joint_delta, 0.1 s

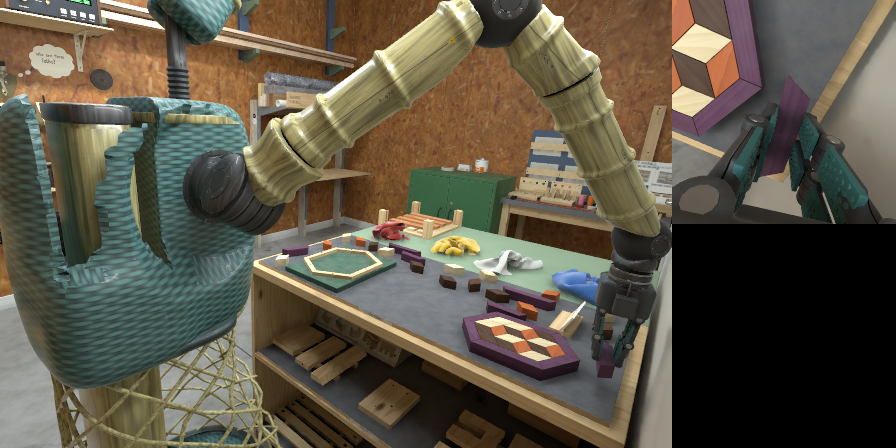R joints 149 38 -36 95 -12 -39 127, 541 -777 95, -1 1 -100, 21 -98 -1, 23. Torso joints 596. Base. Camera -304 -841 508, 69 68 -27, 71 -70 4

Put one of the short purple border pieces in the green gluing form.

R506493497507499502498490 B500500500
